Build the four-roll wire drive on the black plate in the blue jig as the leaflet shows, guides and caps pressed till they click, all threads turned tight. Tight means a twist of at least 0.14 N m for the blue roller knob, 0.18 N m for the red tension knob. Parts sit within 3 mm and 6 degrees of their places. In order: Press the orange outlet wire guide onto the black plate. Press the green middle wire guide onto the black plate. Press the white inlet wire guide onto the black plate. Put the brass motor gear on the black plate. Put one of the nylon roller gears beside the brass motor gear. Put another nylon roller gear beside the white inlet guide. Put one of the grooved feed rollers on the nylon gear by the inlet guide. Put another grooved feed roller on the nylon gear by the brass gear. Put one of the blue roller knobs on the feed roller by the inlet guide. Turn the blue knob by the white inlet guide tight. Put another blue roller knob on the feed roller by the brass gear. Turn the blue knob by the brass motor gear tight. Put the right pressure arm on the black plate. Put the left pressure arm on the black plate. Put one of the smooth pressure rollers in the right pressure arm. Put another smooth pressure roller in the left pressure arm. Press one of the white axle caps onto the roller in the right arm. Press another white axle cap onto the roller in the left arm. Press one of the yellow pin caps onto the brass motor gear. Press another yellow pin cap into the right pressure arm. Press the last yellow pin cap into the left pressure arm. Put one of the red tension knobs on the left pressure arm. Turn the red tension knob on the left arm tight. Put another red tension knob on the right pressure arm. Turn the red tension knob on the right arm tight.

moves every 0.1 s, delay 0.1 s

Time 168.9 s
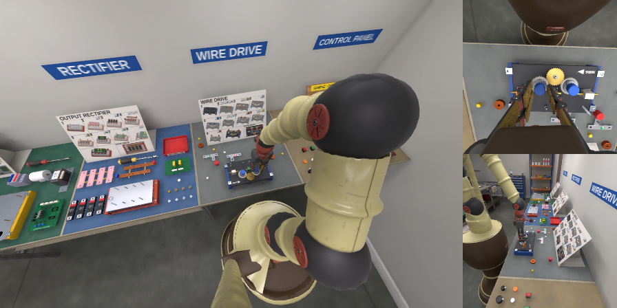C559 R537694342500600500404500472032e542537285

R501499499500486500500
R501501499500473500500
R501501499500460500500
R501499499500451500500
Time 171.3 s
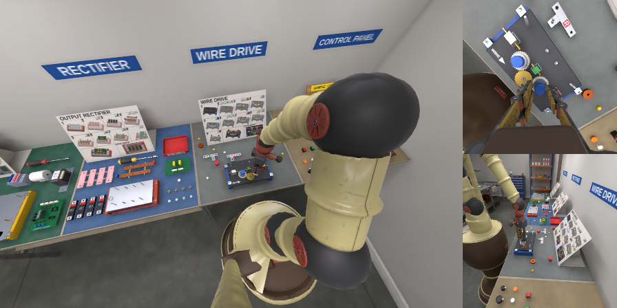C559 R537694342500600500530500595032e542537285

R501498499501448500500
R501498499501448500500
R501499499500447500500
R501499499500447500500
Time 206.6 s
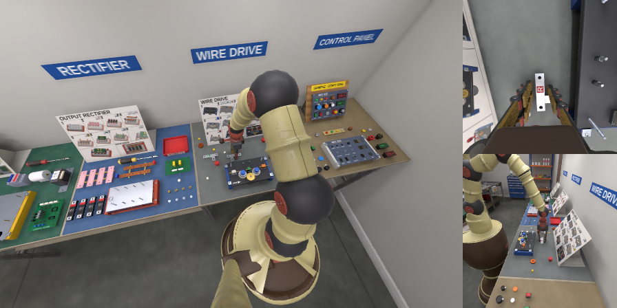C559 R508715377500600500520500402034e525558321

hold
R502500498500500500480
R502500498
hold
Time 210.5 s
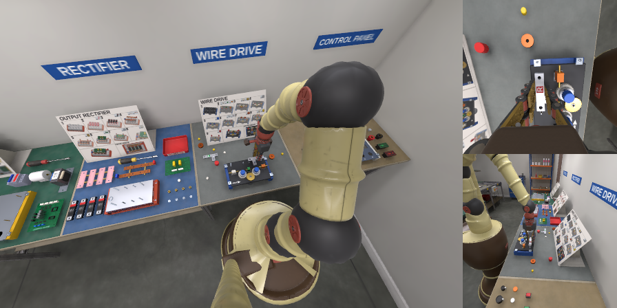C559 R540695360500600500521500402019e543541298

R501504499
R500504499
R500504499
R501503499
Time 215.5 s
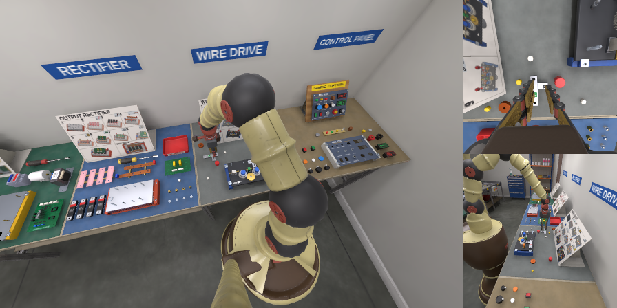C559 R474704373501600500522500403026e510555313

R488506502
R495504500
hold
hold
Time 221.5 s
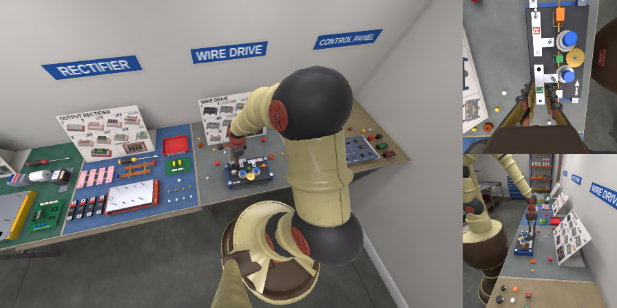C559 R508694353500600500521500402019e531540294

R501503499
R501504499
R501504499
R501504499
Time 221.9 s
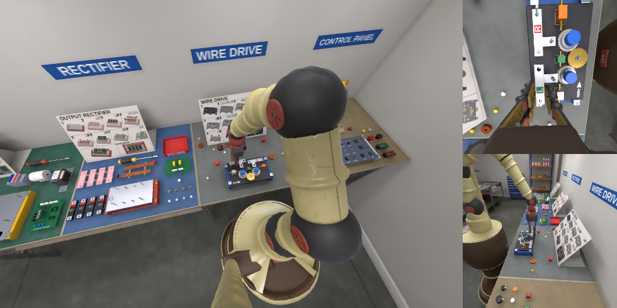C559 R508696354500600500522500402019e530541296

R501504499
R501504499
R501504499
R501504499
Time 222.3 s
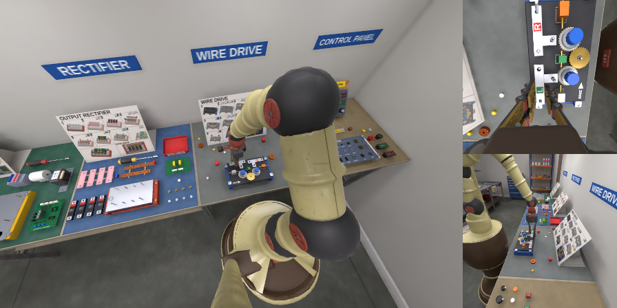C559 R508699353500600500521500402019e529543298

R501503499
hold
R501499500
hold
R502499499
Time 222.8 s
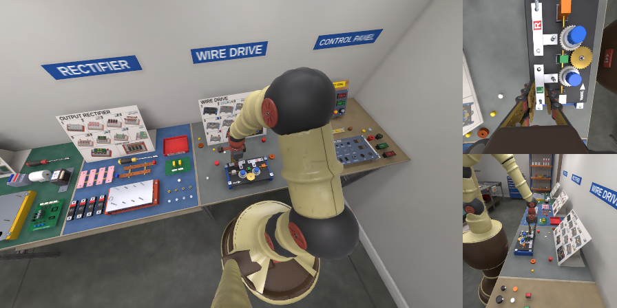C559 R508700353500600500521500402019e529543299

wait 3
R501500499
hold
R501500499500500501500
R501501499
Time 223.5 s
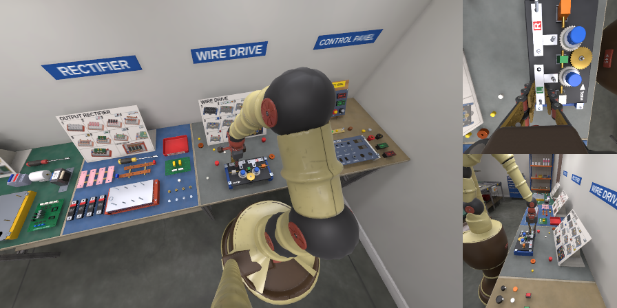C559 R508700354501600500521500402019e529543299

R501502499
R501503499
R501504499
R501505499
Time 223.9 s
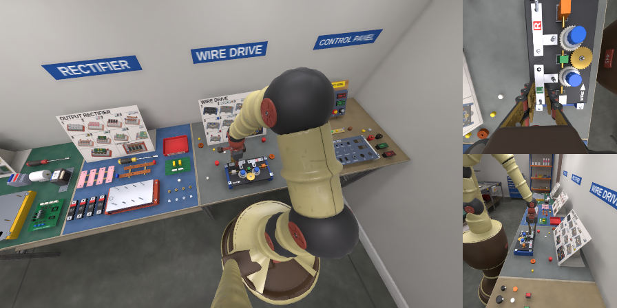C559 R508700354501600500521500402019e529544299

R501506499
R501506499
R501505499
R501498499500500500500
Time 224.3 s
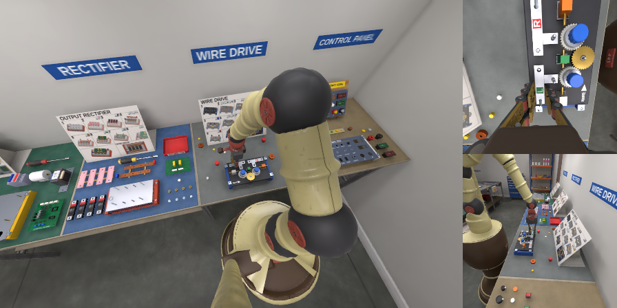C559 R508702354499600500521500402019e528544301

hold
R501498500
hold
hold
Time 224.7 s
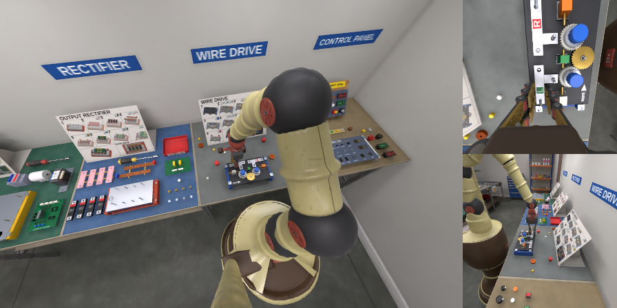C559 R508702353500600499521499402019e529544300

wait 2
R501498500500500501500
R501498500500500502500
R502499500500500504500
R502499500500500504500
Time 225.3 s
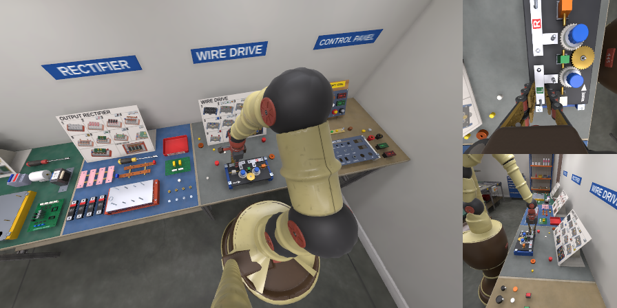C559 R508702353499600499521500402019e529544300

R502499500500499504500
R501499500500499504500
R501500500500500504500
R501499500500500503500
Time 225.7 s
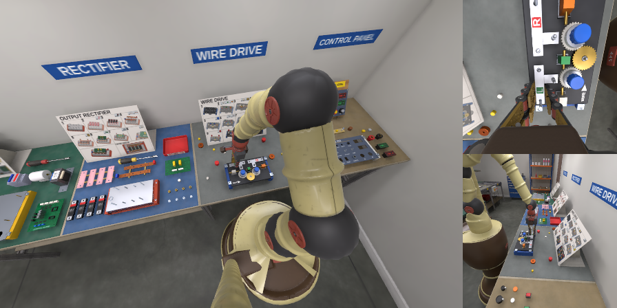C559 R509702354493600499521501402019e531544301

hold
hold
R501498499
hold
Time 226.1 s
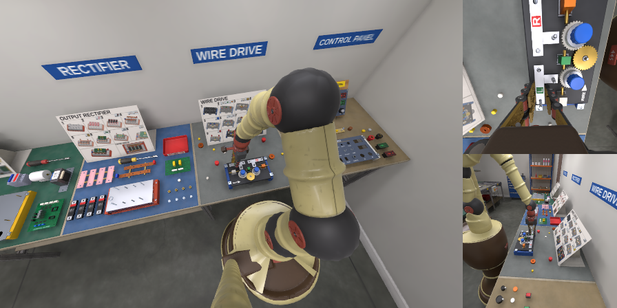C559 R508702354491600499521501402019e531544301

hold
hold
R501499500500500500510
R501499500500500500507
hold
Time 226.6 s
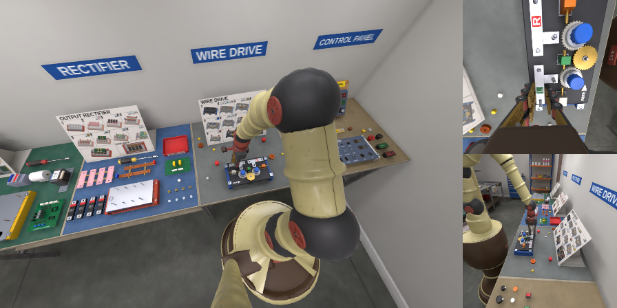C559 R508702353491600499521501402019e532544300

hold
R501498499
R503489499500499500500
R506477500500498500500
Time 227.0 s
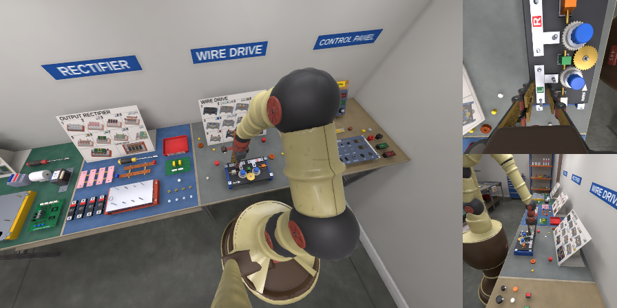C559 R508702354491600499521501402028e532544300

R517469504500493500500
R530470508500487499500
R539477513500484498500
R542486515500482498500
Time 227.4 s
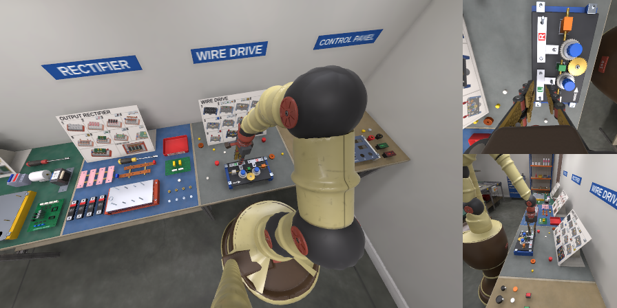C559 R515691356491600499531501405026e536540294

R542494515501481498500
R541498513501480497500
R540501512501480497500
R539503512501480497500
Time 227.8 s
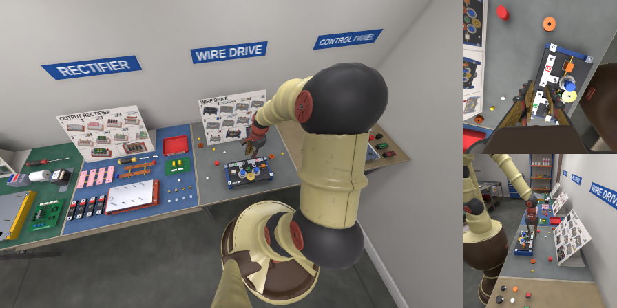C559 R531688361494600497555501416026e541539295

R539506513502480497500
R539509513502480498500
R539513513502481498500
R540516514502481498500
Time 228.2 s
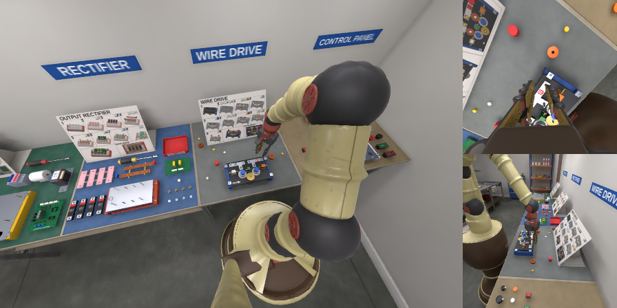C559 R547691367497600498576501436026e546542300

R538521512502482498500
R535526511502484498500
R526527508502489498500
R516525505
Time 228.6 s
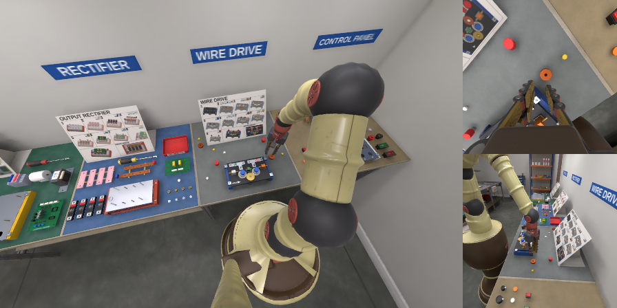C559 R563699372499600499590501457026e553547309

R507519502501498499500
R503513500
R501506499
hold
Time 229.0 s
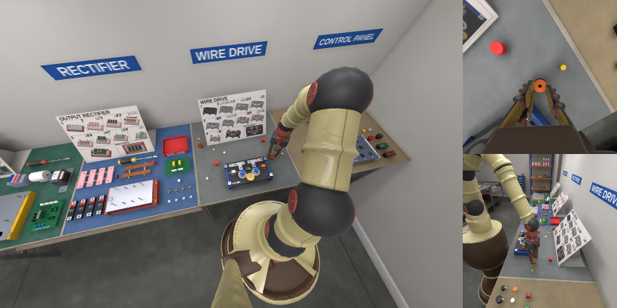C559 R567708374499600500592501462026e556552314

hold
hold
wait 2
R499498499
R498498499
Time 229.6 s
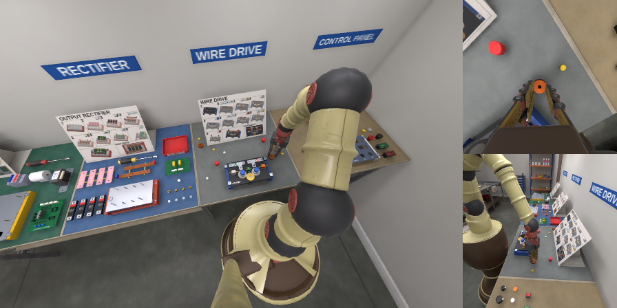C559 R567709374500600501592501462026e556553315

hold
hold
hold
R500499499500500500524
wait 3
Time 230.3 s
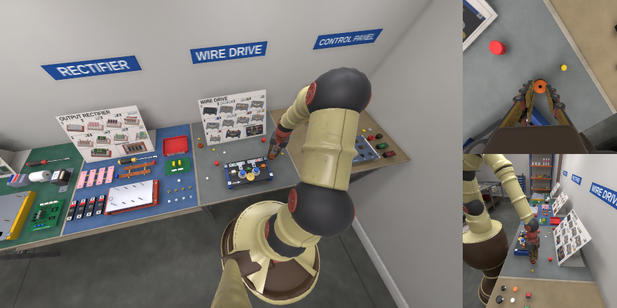C559 R567709374500600500592500462026e556553315

hold
hold
hold
hold
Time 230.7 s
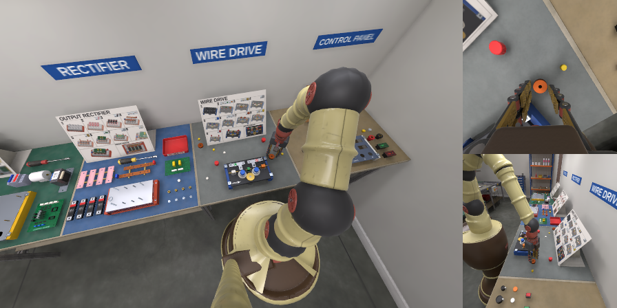C559 R567709374500600500592500462045e556553315

R500501498
R499507498
R499511499
R499509500
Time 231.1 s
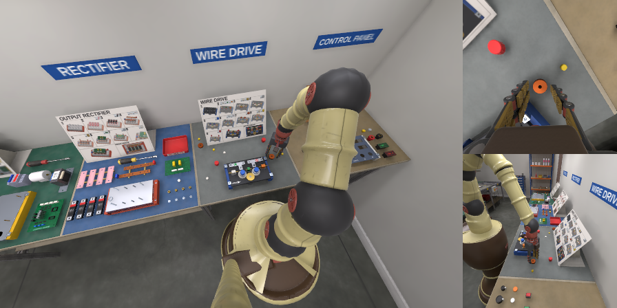C559 R567710374500600500592500462050e556554316

R500505500
hold
hold
R499498498
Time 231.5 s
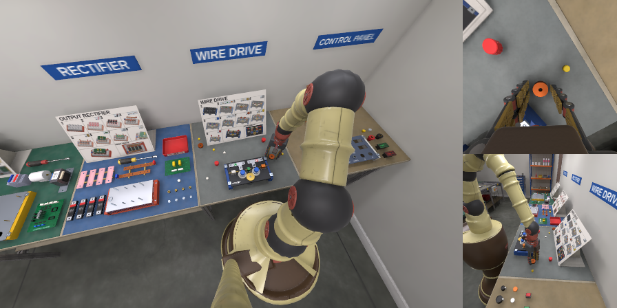C559 R567714374500600500592500462050e556556318

hold
hold
R500499499500500500475
hold
R500498499
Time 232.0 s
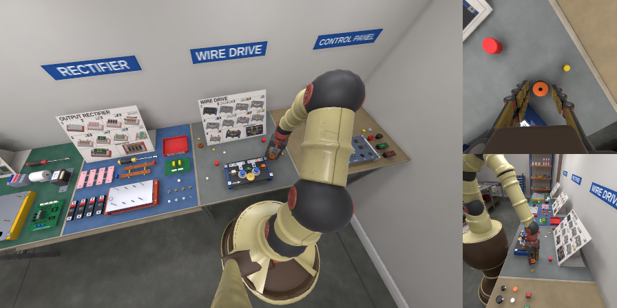C559 R567714374500600500592500462050e556556318

hold
hold
hold
hold
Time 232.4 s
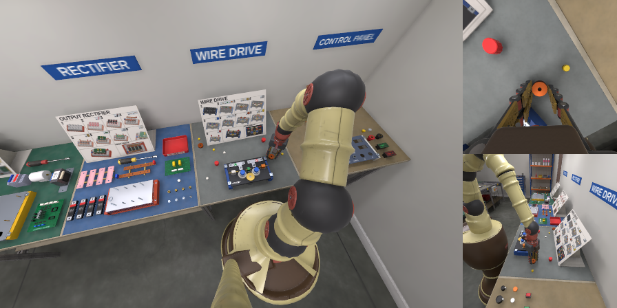C559 R567714374500600500592500462036e556555318

hold
hold
hold
R499486499
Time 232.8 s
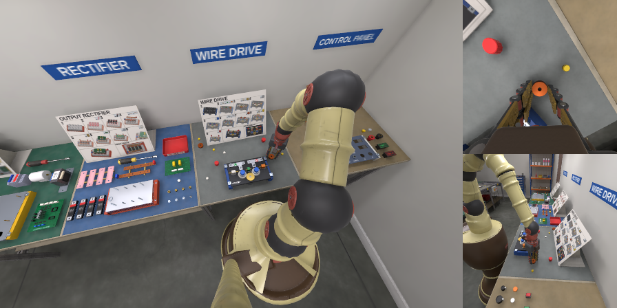C559 R567714374500600500592500462035e556555318

R498473498
R493460495
R487455489
R480457484
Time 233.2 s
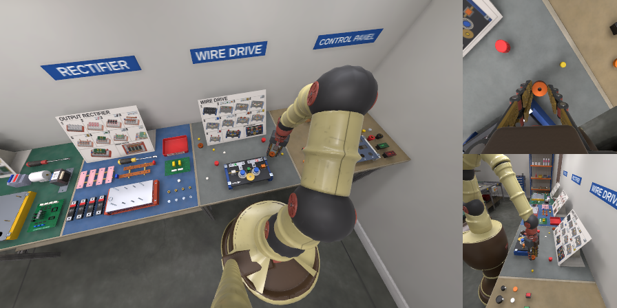C559 R565702372500600501592501462035e554550311

R473463480499500500500
R466473476
R462481473
R462489472
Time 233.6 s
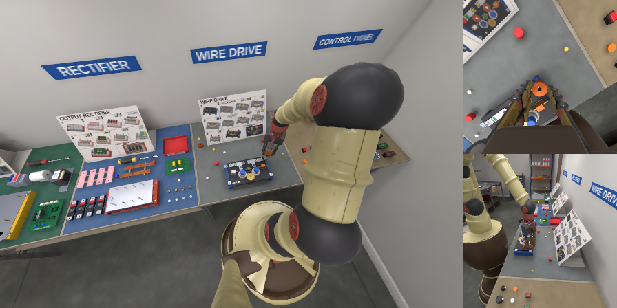C559 R553689364501600501592500462035e548541297

R464495474
R470501477
R476505481
R483507487
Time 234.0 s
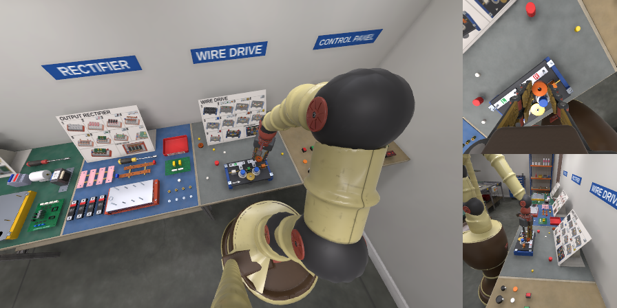C559 R540688355501600501592499462035e543537288

R489508491
R495507496
R499506498
R500503499
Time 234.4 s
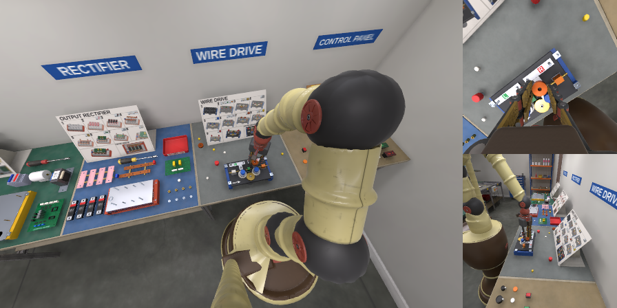C559 R535691352500600500592500462035e542538288

R501501499
hold
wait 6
R502500499
R503501500
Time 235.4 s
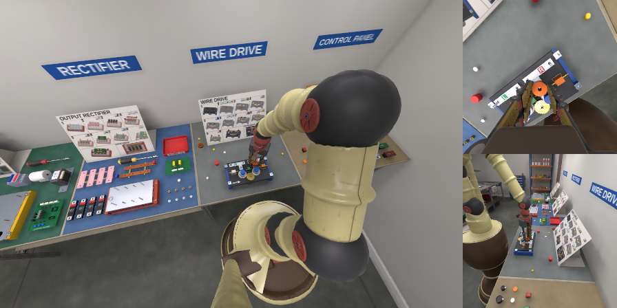C559 R535692352500600500592500462035e541539289

R502503500
R501503499
R501503499
R501503499
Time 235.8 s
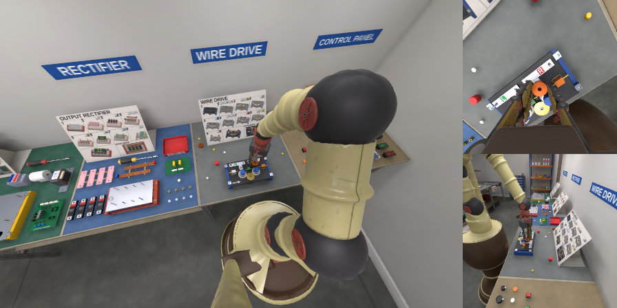C559 R536694352500600500592500462035e541539291

R501502499
R500501498
R500500499
hold
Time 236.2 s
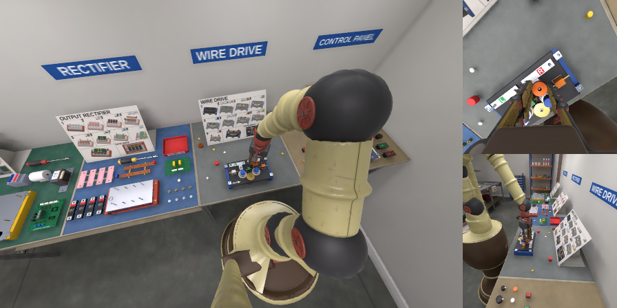C559 R536695352500600500592500462035e541540292

R501500500
hold
hold
R502498500
